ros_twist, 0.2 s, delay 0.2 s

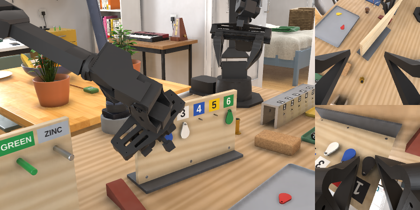R 326 -125 101, -55 45 -70, -10 -87 -48, 30. L 303 157 216, 26 -60 -76, -88 -47 7, 66. Camera 847 -529 402, -74 60 -32, 64 77 -3

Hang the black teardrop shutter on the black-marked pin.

right_twist: {linear: {x: -0.001, y: -0.011, z: 0.001}, angular: {x: 0.00, y: 0.01, z: 0.02}}
right_gripper: {position: 0.033}
left_twist: {linear: {x: 0.000, y: 0.000, z: 0.000}, angular: {x: 0.00, y: 0.00, z: 0.00}}
left_gripper: {position: 0.066}
